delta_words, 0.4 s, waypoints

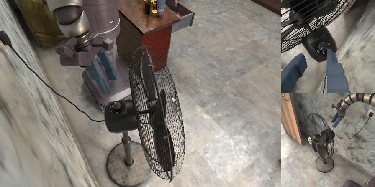R -118 535 401, 27 93 -24, -27 -17 -95, 54. Camera 1540, 1 81 58, 100 -1 0

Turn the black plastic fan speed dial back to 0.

R right 10 down 18 near 33 tipnear 1 close 1
